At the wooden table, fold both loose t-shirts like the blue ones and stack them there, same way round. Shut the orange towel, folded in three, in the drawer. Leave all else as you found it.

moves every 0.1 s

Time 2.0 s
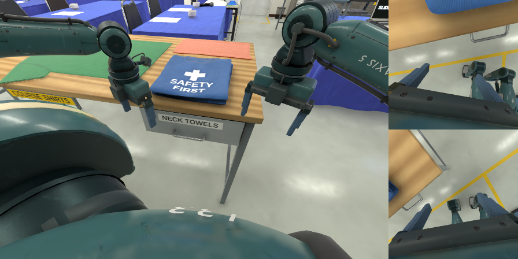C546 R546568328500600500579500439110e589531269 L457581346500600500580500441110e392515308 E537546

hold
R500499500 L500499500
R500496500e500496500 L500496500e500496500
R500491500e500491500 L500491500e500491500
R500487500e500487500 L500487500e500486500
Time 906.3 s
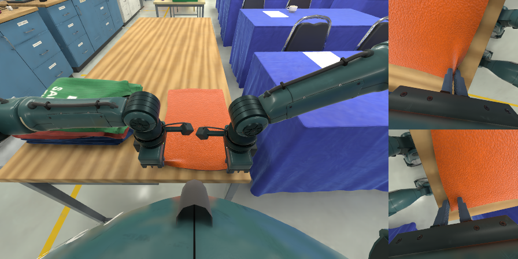C548 R524603311500600507500493600021e592516305 L475605314500600508500508400006e400549303 E500548

R501503502
R501503502500500500495
R501502502
R501503502499500500496
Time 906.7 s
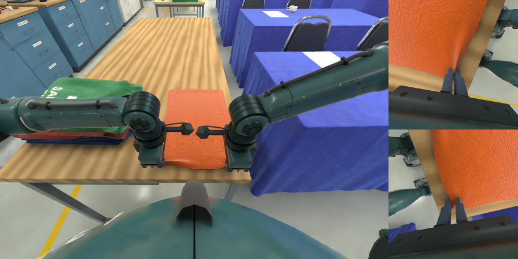C548 R524603312500600508500492600012e592516305 L475605314500600508500508400006e400549303 E500548

R501503503
R501503502
R501502502500500500495
R501502502
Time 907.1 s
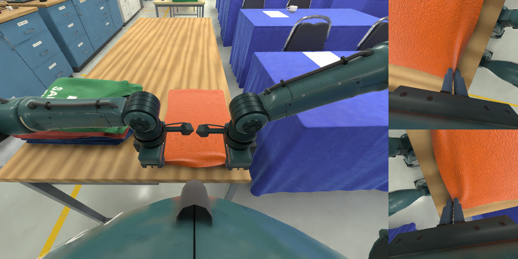C548 R524603313499600507500493600004e592516305 L475605314500600508500508400006e400549303 E500548

hold
hold
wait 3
R501496500499500499500 L499495500499500500500
R502489499 L498488499498500500500
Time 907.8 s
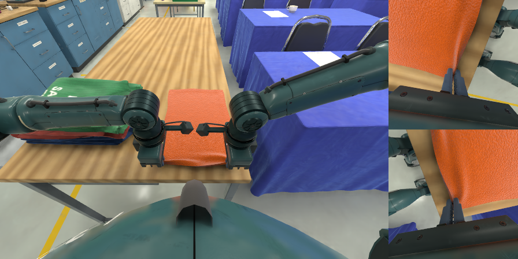C548 R524602313500600507500493600004e592516304 L475603314500600507500507400006e400548302 E500548

R501485498498500499500 L498484497498500500500
R501484497 L499483496498500500500
R501484497498500499500 L499484496
R501484496 L499485495498500500500
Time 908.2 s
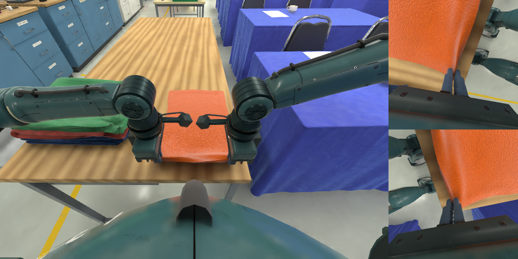C548 R524595312500600504500496600004e594512303 L475597312500600504500504400006e399545303 E500548

R501485495498500499500 L499484495
R500485495 L499484495498500501500
R500485495498500500500 L499485495
R501484495 L500485495499500500500
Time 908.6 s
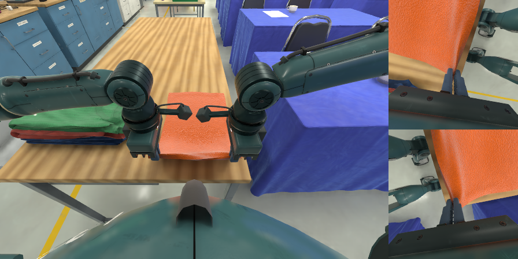C548 R524588309500600502500498600004e595510301 L475589310500600502500502400006e399542303 E500548

R501484495e502490494 L500484495499500500500
R500484496499500499500e500490495 L499484496
R500485496498500499500e500492496 L499484496498500501500
R501486497 L499486496
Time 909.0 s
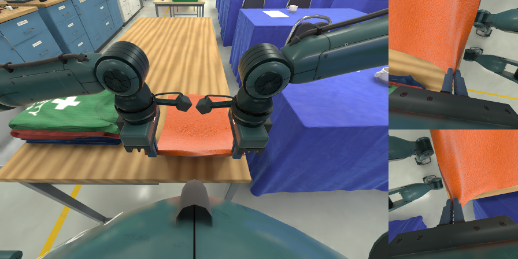C548 R524581307501600500500500600004e596506298 L474582308500600500500500400006e400538303 E500548

R501491498 L500491498
hold
hold
hold
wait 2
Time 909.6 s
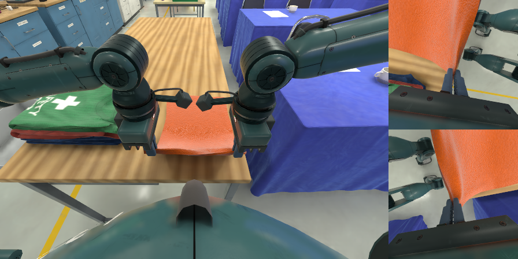C548 R524579307500600500500500600004e596505297 L475580308500600500500500400006e400537304 E500548

R500494499499500500500 L500495499
R500488498 L500489497499501500500
R500486498499500500500 L500487496
R499487497498500500500 L501487496
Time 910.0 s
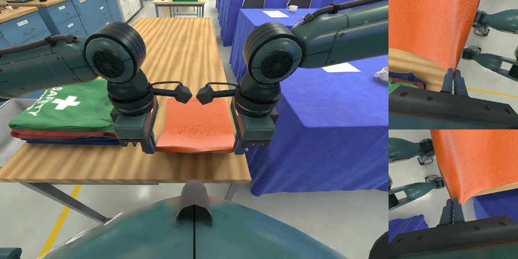C548 R524575306500600499500501600004e597504296 L475577307500600499499499400006e400535304 E500548

R500487497 L501487496499500500500e500488500
R500486497 L500487496e501484499
R500486496499500500500 L500486496499500500500e500482498
R500488496498501499500 L500487496498500500500e500485498
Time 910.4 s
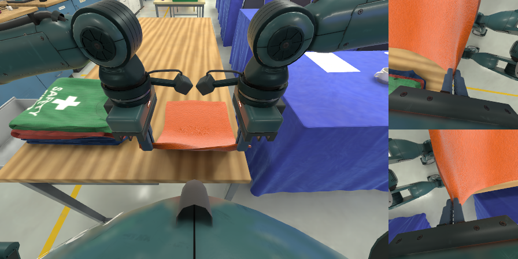C548 R524568304500600497500503600004e597501295 L475570305500600497499497400006e401529304 E500548

R500493498 L499492498
R500497499499500500500
L500500500
hold
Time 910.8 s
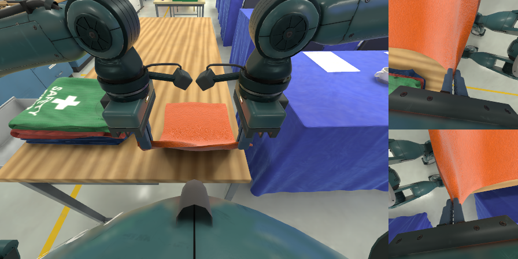C548 R524566304500600496500504600004e597501294 L475568304500600496500496400006e400527303 E500548

hold
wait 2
R500507502 L500507503
R500513504 L500513505
R500515506499500500500 L500515507499499501500
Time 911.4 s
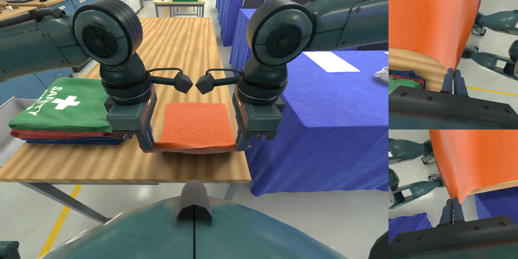C548 R524569305500600496500504600004e597502295 L475571305500600496500496400006e400529303 E500548

R500514506 L500513507
R500514507498500500500e497505505 L500513507498500500500
R500513508497499500500 L500512509497500500500
R500512510497499500500 L500512510497500500500
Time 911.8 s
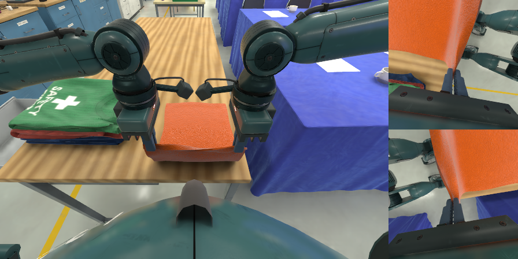C548 R524575307500600494500506600004e596505298 L475576308500600494500494400006e401532304 E500548

R500511511497500500500 L500511510497500500500
R500511510497500500500 L500511511497500500500
R501511511497500500500 L500510511498500500500
R501510511497500500500 L500509511497500500500
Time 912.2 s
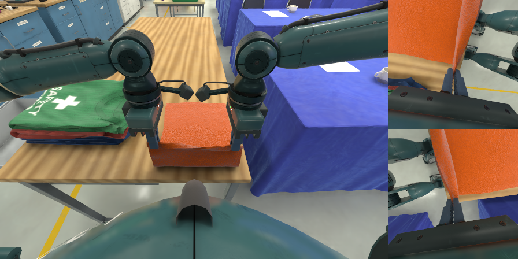C548 R524580312500599489500511599004e595509300 L475582313499599489500489401006e402535305 E500548

R500509511497500500500 L500509512496500500500
R500509511496500500500 L500509512496500500500
R500509512496500500500 L500509512497500500500
R500508512496500500500 L500508512497500500500
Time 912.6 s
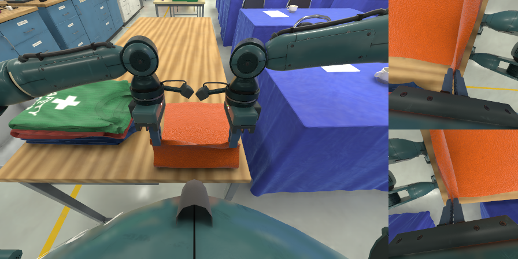C548 R524584318500599483500517599004e593513303 L475586319499599483500483401006e403538306 E500548

R500508512496500499500 L500508513496500499500
R500508512496500499500e492505506 L500507513496500499500
R500508512495500500500e492505506 L500508513496500500500
R501508512495501500500 L500508512496500500500
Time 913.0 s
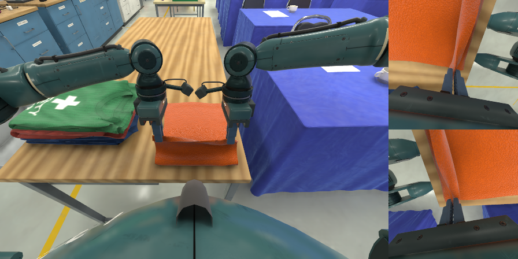C548 R524588323501598478500522598004e590516306 L475589324500598478500478402006e406540307 E500548

R501509512495500500500 L501508512495500500500
R500509512495500500500 L500508512495500500500
R500508512495500500500 L500508512495500500500
R500508512495500500500 L500508512495500500500
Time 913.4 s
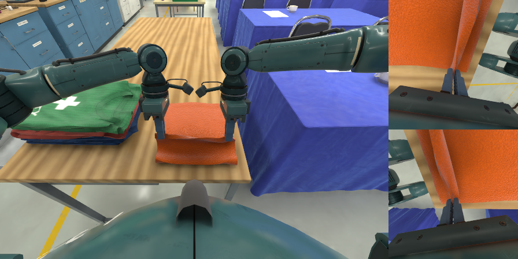C548 R524592329500595470500530595004e587521309 L475594330500595470500470405006e409543309 E500548

R500508512495500500500 L500508512495500500500
R500508511494500500500 L500508512495500500500
R500509511494500500500 L500508512494500500500
R500509511494500500500 L500509511494500500500
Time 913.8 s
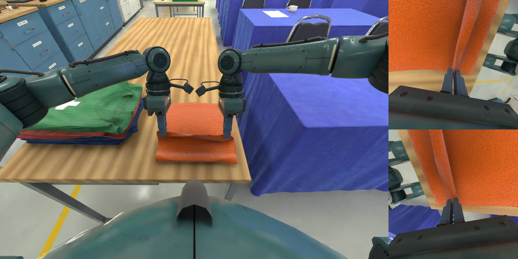C548 R524596334500592462500538592004e582526311 L475597335500592461500461408006e415545311 E500548

R500508510494500500500 L501508510494500500500
R500505506496500500500 L500505506
hold
L500500500
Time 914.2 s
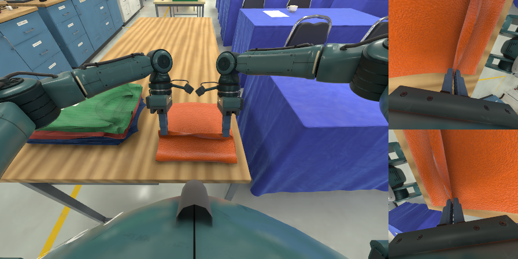C548 R524598337500590456500544590004e579529313 L475600338500590456500456410006e418547312 E500548

hold
hold
R501502501498500499500 L500501501499500500500
R501504502497500499500 L501503503498500500500
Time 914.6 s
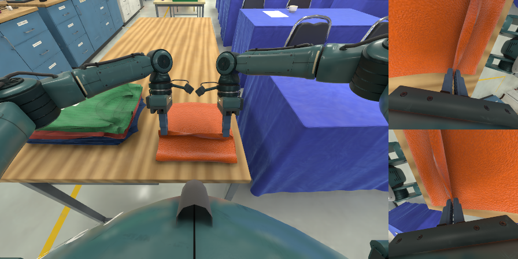C548 R524598337500590456500544590004e578529313 L475600338500590456500456410006e419547312 E500548

R500505502497500500500 L501505503497500500500
R500504502498500500500 L500505502497500500500
R500502501
R500501500499500500500
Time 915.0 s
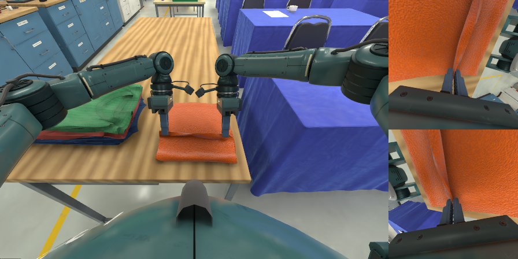C548 R524600338500588453500547588004e576531314 L475601339500588453500453412006e421548312 E500548

hold
hold
R500500501500500500510 L500500502500500500503
R500500502 L500500503500500500508
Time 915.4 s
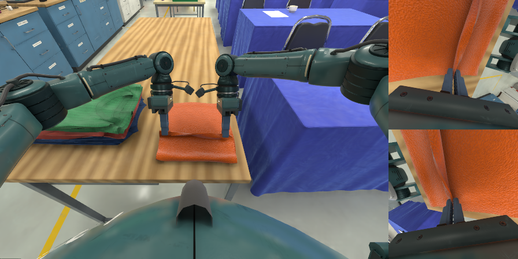C548 R524600338500588453500547588008e576531314 L475602339500588453500453412008e421548312 E500548

R500500503
R500500503500500500507 L500499502500500500507
R500499503 L500499503
R500499502500500500507 L500500503500500500507
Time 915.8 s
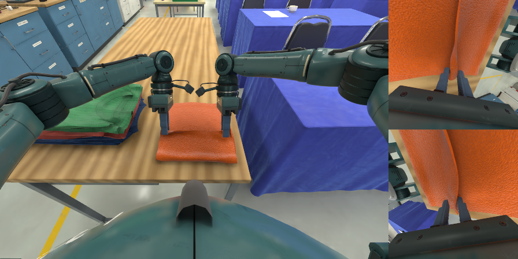C548 R524600339500588453500547588021e575532314 L475601340500588453500453412021e422548313 E500548

R500500502 L500500502
R500500502 L500500502
R500500502
hold
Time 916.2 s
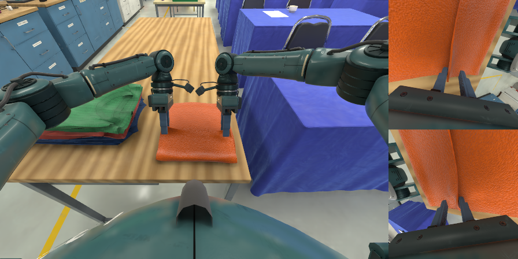C548 R524600340500588453500547588028e575532314 L475601341500588453500453412028e423548313 E500548

hold
hold
R500499506504500500503 L501499506503500499503e500494501
R500498512507500500504 L501498513507499499505
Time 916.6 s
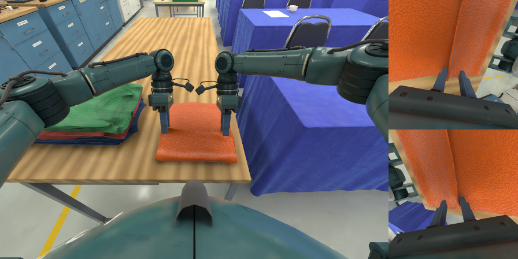C548 R524600341500589455500545589031e575531314 L475601342500589455500455411028e423547313 E500548

R500497514508500501500e501492499 L500497514508499500500
R500496514508500501500e501491499 L500497513508500500500
R500495513508501500500e500492500 L500495513507500500500
R500495512507501500503e501493499 L500494513507500500500
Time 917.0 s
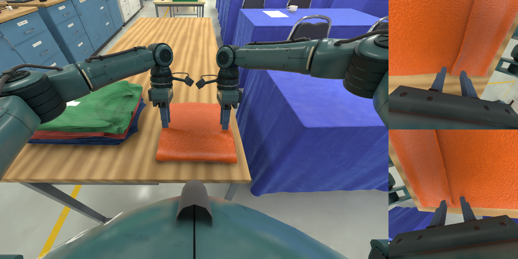C548 R524597348499594467501533594035e575528314 L475599349500594466500466406033e422544313 E500548

R500494512507500500500 L500493512507500500500
R500492512507500500500 L500493511507500500503
R500491511507500500500 L500491511507500500500
R500491510507500500500 L500491510507500500500
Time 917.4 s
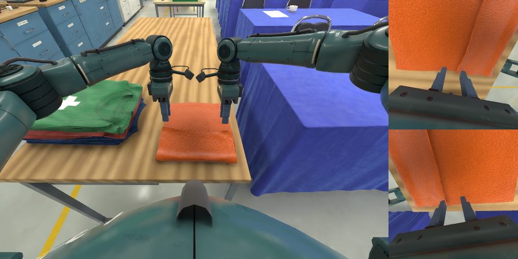C548 R524594353499597477501523597035e576525313 L475596354500597477500477403033e422541313 E500548

R500494506 L500494506
hold
hold
hold
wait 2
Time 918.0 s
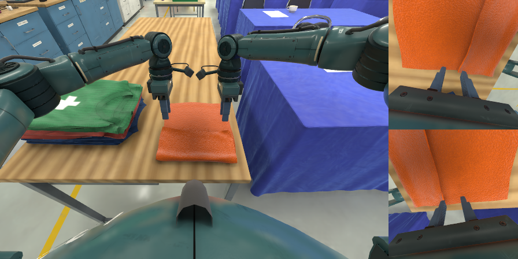C548 R524593354499598479501521598035e576524313 L475595355500598479500479402036e421540313 E500548

R500500511502500500500 L500500509502500500500
R500500521504499500500 L500499519505500500500
R501500525505499499500 L499499523505500500500
R501499524505500499500 L500499522505500500500
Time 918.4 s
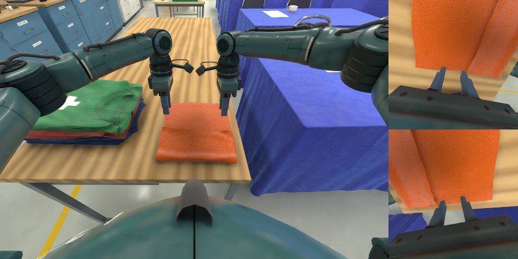C548 R524593361500599484500516599035e573525314 L475594361500599483500483401036e424540314 E500548

R501499523505500500500 L500499521505500500500
R500500521505500500500e488500502 L500500520505500500500
R501501521504500500500 L499501520504500500500
R500502521504500500500 L500502519504500500500
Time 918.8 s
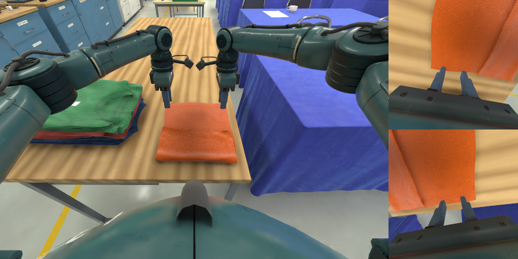C548 R524593372500600491500509600035e567526315 L475595371500600491500491400036e430539315 E500548

R500507520 L500506519
R500510519 L500511518
R500514518501500500500 L501515518501500500500
R500515516 L501516516
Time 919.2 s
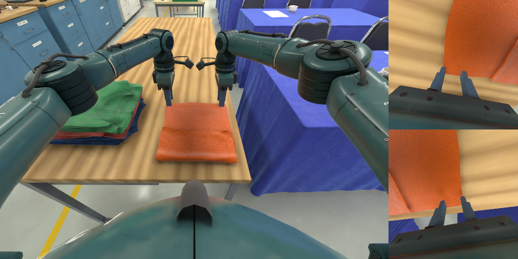C548 R524598380500600493500507600035e558533316 L475599379500600492500492400036e439541316 E500548

R500510509 L500510510501500500500
R500504503501500500500
hold
L500500500
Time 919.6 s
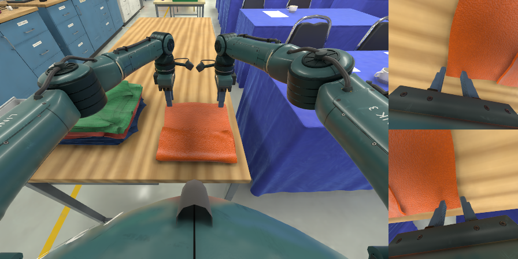C548 R524600381500600493500507600035e554536316 L475601381500600493500493400036e444542316 E500548

hold
R500502499 L500503500
R500505499 L500505501
R501506499 L500507502
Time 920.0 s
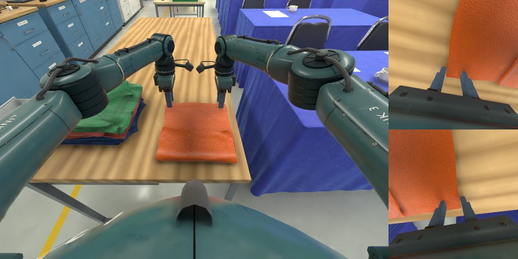C548 R524601381500600493500507600035e554536316 L475603381500600493500493400036e444542316 E500548

R500506499 L500506502
L500504501
L500501500
hold
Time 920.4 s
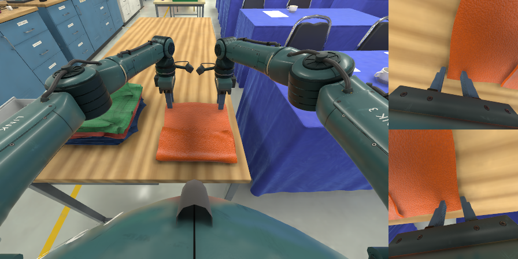C548 R524602381500600493500507600035e555537316 L475604381500600493500493400036e446543316 E500548

R500500500
hold
L500501500
L500502500
L500503500
L500503500
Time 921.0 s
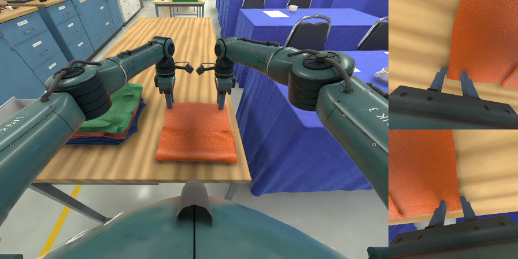C548 R524602381500600493500507600035e555537316 L475605381500600493500493400036e446543316 E500548

L500503500
L500503500500500500495
L500503499
L500503498500500500490
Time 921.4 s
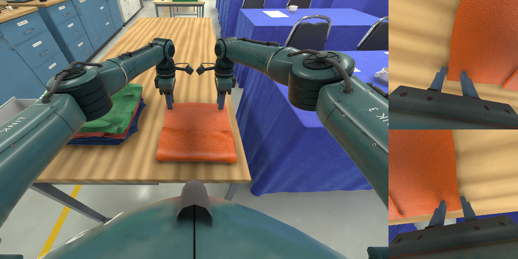C548 R524602381500600493500507600035e555537316 L475606381500600493500493400036e446544316 E500548

L500503497
L500502497500500500485
L499502498
L499503499500500500494
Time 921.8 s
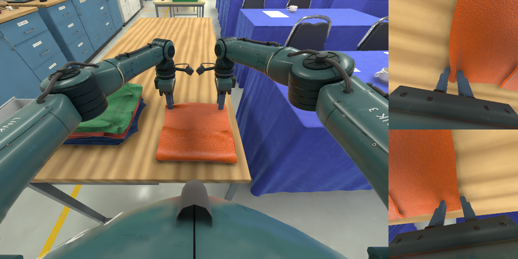C548 R524602381500600493500507600035e555537316 L475606380500600493500493400021e443544316 E500548

L499503498
L499503498500500500495
L500503498
L499503498500500500497
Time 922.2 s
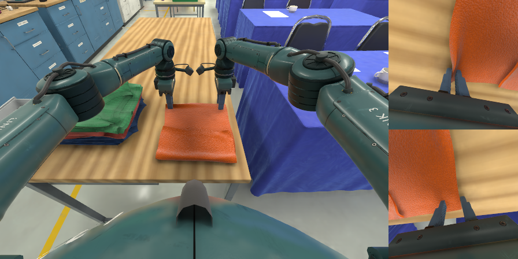C548 R524602381500600493500507600035e555537316 L475606379500600493500493400010e441544316 E500548

L499503497
L499503498
L500503498
L500503497
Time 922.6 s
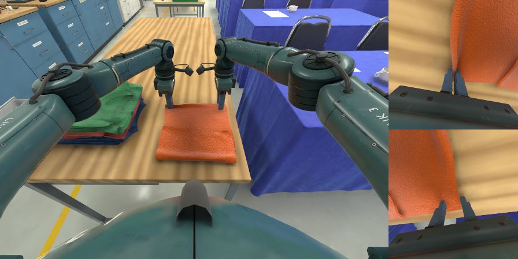C548 R524602381500600493500507600035e555537316 L475605379501600493500493400006e439544316 E500548

hold
hold
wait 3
R500501500
R500502500
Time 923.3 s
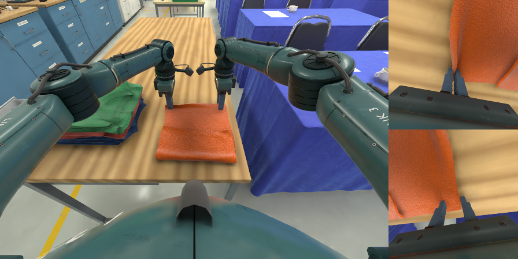C548 R524602381500600493500507600035e555537316 L475605378501600493500493400006e439545316 E500548

R500503500
R500503500
R500504500
hold
R500503499500500500496
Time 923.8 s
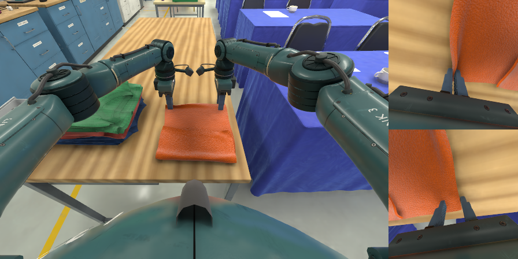C548 R524603381500600494500506600034e555537316 L475606378501600493500493400006e439545316 E500548

R500503498
R500503498499500500495
R500503497
R500503497499500500494
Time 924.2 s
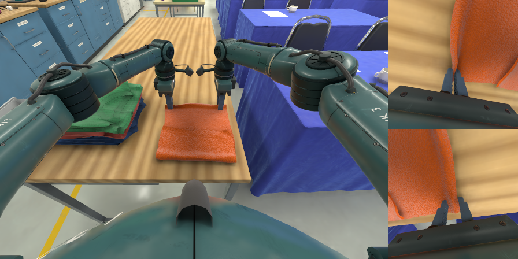C548 R524603380500600494500506600022e556537316 L475605378501600493500493400006e439545316 E500548

R501503497
R501503497500500500495
R500503497
R500503497499500500495
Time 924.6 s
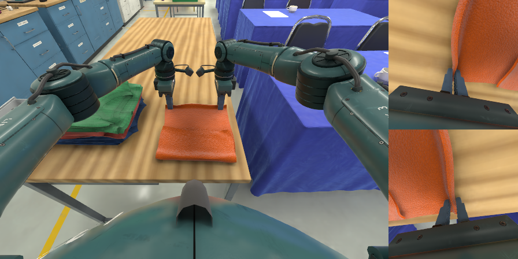C548 R524603379500600494500506600012e558536316 L475605378501600493500493400006e439545316 E500548

hold
R501503498500500500497
R501504497
R500504497
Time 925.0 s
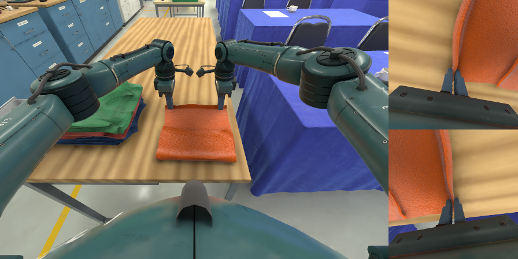C548 R524603378500600494500506600007e560536316 L475605378501600493500493400006e439545316 E500548

R500503497
hold
R501504498
hold
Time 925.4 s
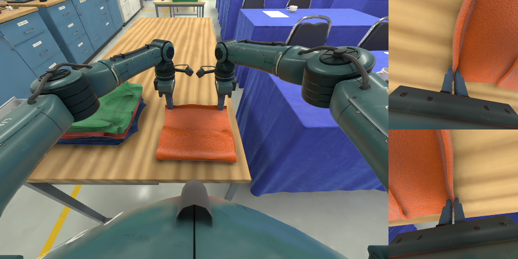C548 R524603378500600494500506600007e561535316 L475605378501600493500493400006e439545316 E500548

hold
R500503499
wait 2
R500497497 L499496497501500501500
R500490494501500500500 L500488495502500501500
R500486492502500500500 L500484494503499500500
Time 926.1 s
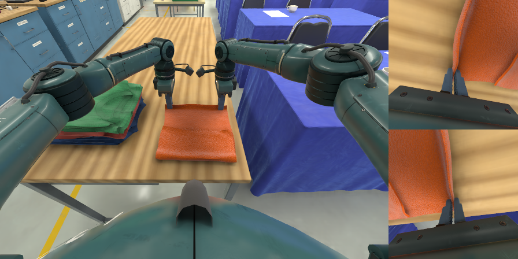C548 R524602377500600494500506600007e563533316 L475604377500600494500494400006e435544315 E500548

R500485492502500500500 L500483492503499500500
R500485492503500500500 L499485491502500500500
R500485490503500500500 L500485490503500500500
R500486489503500500500 L500486489503500500500
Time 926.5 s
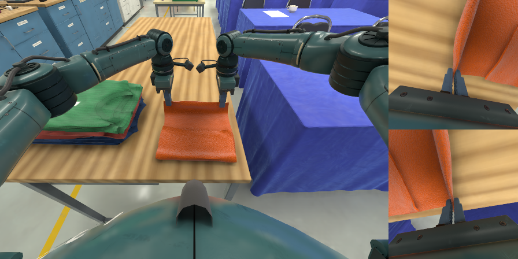C548 R524594372500600499500501600006e570527314 L475596373500600500500500400006e427541315 E500548

R500487488503500500500 L499487488503500500500
R500488488503500500500e514485494 L499489487503500501500
R500489487503500500500e513486494 L500490486503500501500
R500491486503500500500e514488493 L500491486503500500500
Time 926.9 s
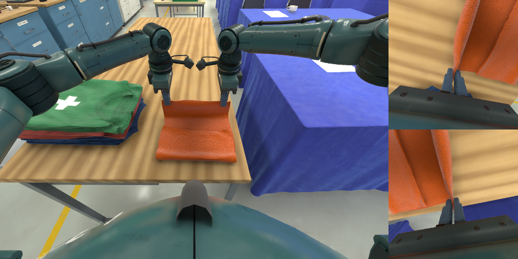C548 R524589367500600504500496600006e577521312 L475591368499600505500505400006e420539313 E500548

R500492486504500500500e514489493 L500492486504500500500
R501492486504500500500e513489493 L500492485504500500500
R501493484503500500500 L500493484503500500500
R500494483503500500500 L499494484503500500500
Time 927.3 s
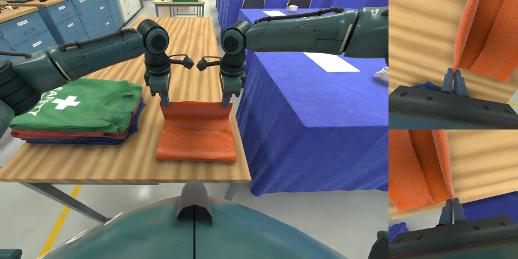C548 R524585360500600510500490600006e582516309 L475587361500599511500511401006e414537311 E500548

R500494484504500500500 L499495483504500500500e487496495
R500496484504500500500 L500497483504500500500e488496495
R500497484504500500500 L500498483503500500500e489497495
R500499483504500500500 L499500484503500500500
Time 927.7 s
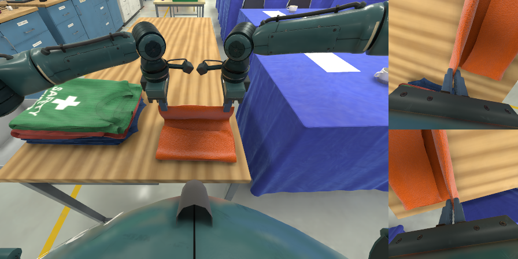C548 R524584353500599516500484599006e587513306 L475586354500599517500517401006e409536309 E500548

R500500483504500500500 L500501484504500500500
R500502483504500500500 L500503483504500501500
R500504484504500500500 L500503483504500501500
R500504484504500500500 L499504484504500500500
